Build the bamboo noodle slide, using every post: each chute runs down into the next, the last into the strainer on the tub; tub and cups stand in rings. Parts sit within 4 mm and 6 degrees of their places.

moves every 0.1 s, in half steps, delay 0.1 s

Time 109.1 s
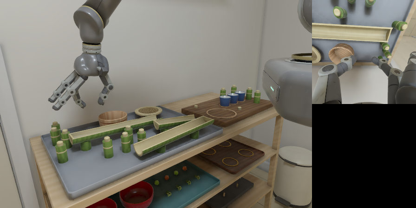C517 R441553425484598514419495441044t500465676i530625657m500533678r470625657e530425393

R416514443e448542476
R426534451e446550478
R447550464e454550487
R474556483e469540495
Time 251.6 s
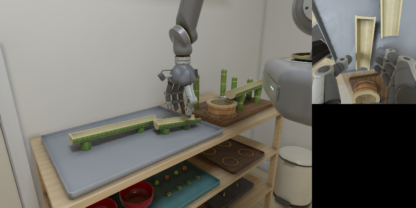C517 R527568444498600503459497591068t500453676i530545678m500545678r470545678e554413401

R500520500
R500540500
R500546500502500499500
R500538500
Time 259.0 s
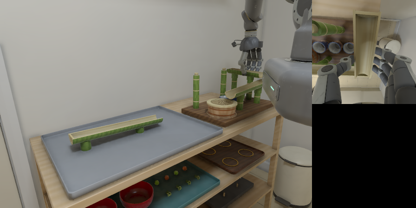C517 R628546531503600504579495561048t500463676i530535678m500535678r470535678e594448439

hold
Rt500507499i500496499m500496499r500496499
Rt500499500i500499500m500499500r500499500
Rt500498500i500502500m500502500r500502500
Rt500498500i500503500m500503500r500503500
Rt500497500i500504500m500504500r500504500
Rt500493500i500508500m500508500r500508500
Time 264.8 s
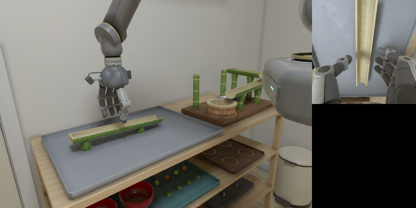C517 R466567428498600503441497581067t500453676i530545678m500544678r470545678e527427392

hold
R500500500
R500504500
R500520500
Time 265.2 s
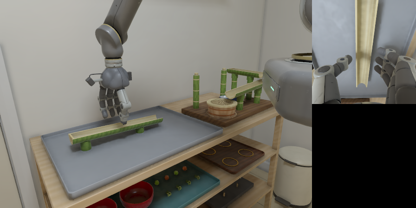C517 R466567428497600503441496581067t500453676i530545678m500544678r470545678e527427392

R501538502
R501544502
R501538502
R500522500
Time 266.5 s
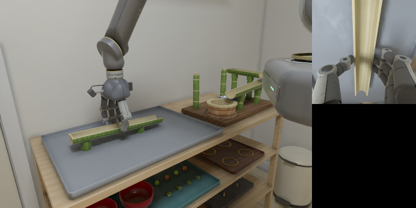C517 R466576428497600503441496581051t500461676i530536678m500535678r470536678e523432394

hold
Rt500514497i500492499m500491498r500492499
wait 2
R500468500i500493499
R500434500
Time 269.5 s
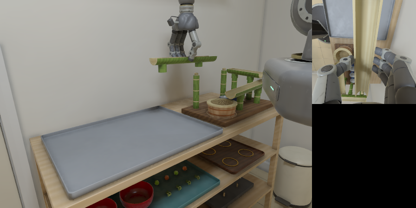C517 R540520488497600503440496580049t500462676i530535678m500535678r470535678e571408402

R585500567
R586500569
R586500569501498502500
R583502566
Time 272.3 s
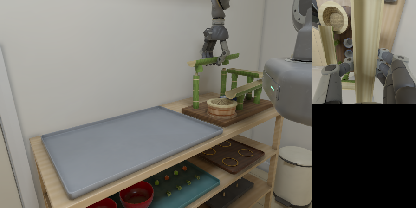C517 R578531518496600502439496579024t500477673i530525676m500524677r470524676e583425424

Rt500498502m500499500
R500494497501500502500t500497502i500500501m500500501
R500494497504500505500
R497496497505502509500
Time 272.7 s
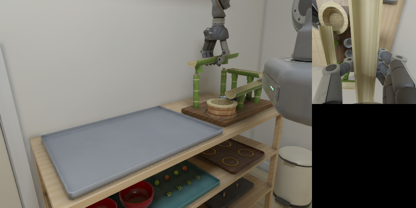C517 R578530518495600503439494579026t500474675i530524677m500524677r470524677e583425424

R497502497508502512500
R497504497509502513500
R499504496509502513500r500501500
R498506494509502513500t500499500
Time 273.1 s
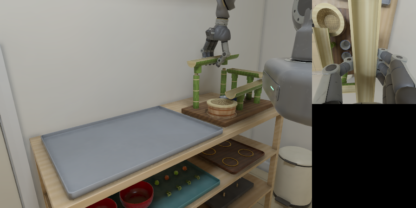C517 R577531517485598510442483579027t500473675i530524677m500524678r470524677e587421421

R497504497506502510500i500501500
R499502498504502507500
R499502498502500506500
hold
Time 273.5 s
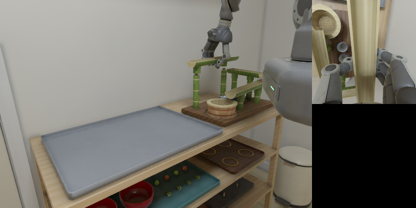C517 R577532517479597514444477579028t500472675i530525678m500524678r470525678e590420419

hold
hold
R499500498499502498500
R499500498497502497500
R499500498495502497500
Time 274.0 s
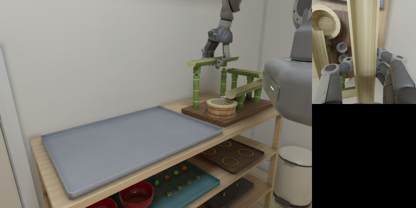C517 R577532517480597513444478580028t500472675i530525678m500524678r470525678e590420420

R500500500490502495500
R500502500490502495500
R497502500490504495500
hold
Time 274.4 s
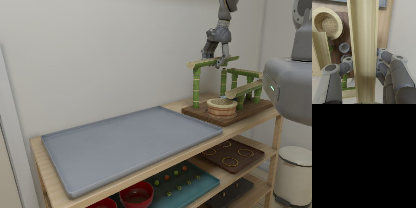C517 R577533517483598507445484582028t500472675i530526678m500524678r470525677e587423422

R499500498496500498500
hold
R500498500499500498500
hold
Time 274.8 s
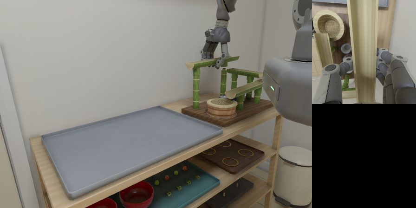C517 R576533516484599504445488583028t500472675i530526678m500524678r470525677e587424423

hold
R502502499
R502504499
R501506502
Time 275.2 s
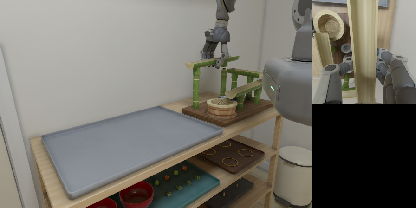C517 R577533516485599504445488583028t500472675i530526678m500524678r470525677e587424423

R501508502
R501508502
R502506499
R502506499
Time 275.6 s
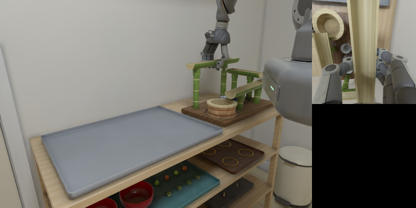C517 R577535517485599504445488583028t500472675i530526678m500524678r470525677e587425424

R500506500
R500506500
R500506500
R500506500
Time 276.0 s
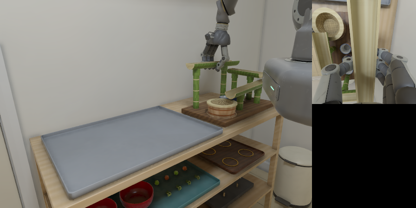C517 R577537517485599504445488583028t500472675i530526678m500524678r470525678e587425425

Rt500497500i500503500m500505500r500504500
R500502500
hold
hold
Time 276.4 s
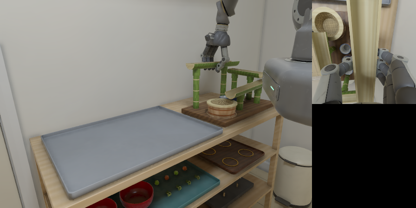C517 R577538517485599504445488583034t500470675i530528678m500528678r470528678e587426425

hold
Rt500497500i500503500m500502500r500502500
Rt500489500i500511500m500510500r500511500
Rt500481500i500519500m500518500r500519500
Rt500478500i500521500m500522500r500522500
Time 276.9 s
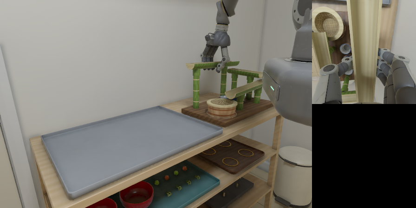C517 R577538517485599504445488583047t500464676i530535678m500535678r470535678e587426425

Ri500515500
Rm500508500
hold
hold
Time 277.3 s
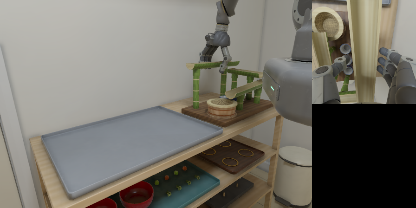C517 R577538517485599504445488583084t500445676i530553678m500553678r470553678e587426425

Ri500501500m500501500
R502484499t500490500i500510500m500510500r500509500
R504464499t500487500i500514500m500514500r500513500
R506450500i500511500m500511500
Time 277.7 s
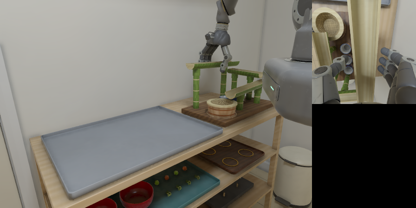C517 R577534517485599504445488583100t500438676i530561678m500561678r470561678e587424424

R507448499
R506448500t500497500r500502500
R504444499
R503434485
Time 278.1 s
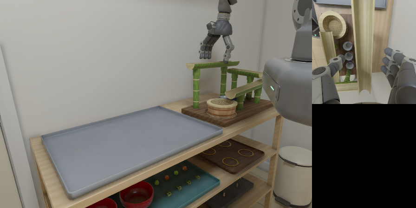C517 R579522517485599505445488583110t500432676i530566678m500566678r470566678e587421420

R502420466499500498500
R502430438498500494500
R502452414498500491500
R501476401496502490500
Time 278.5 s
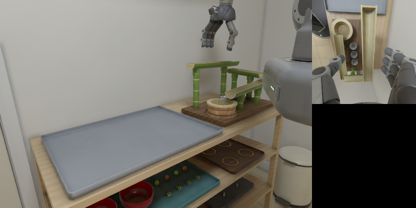C517 R579509507487599504445489583111t500432676i530566678m500566678r470566678e587413411

R503488394494500490500
R504494391494500490500
R502496392495500488500
R501496406495500488500
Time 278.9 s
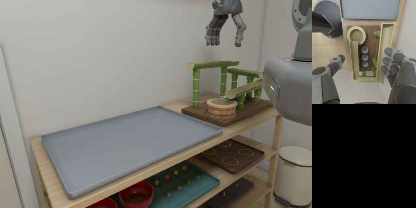C517 R580506481496600502445496583111t500432676i530566678m500566678r470566678e585399387

R499496429495500491500
R500500460
hold
R502502499
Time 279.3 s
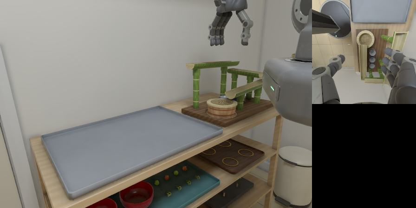C517 R580505470500600501445499584111t500432676i530566678m500566678r470566678e585396379

hold
hold
hold
hold
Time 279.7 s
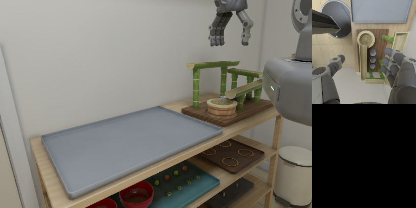C517 R580505470500600500445500583111t500432676i530566678m500566678r470566678e585396380

hold
hold
hold
hold
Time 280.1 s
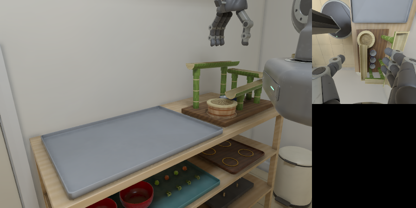C517 R580505470500600500445500583111t500432676i530566678m500566678r470566678e585396380

hold
hold
hold
hold
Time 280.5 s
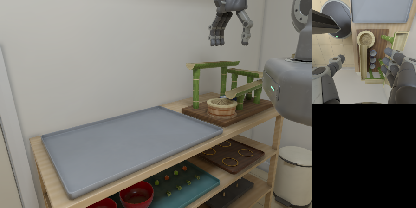C517 R580505470500600500445500583111t500432676i530566678m500566678r470566678e585396380

done
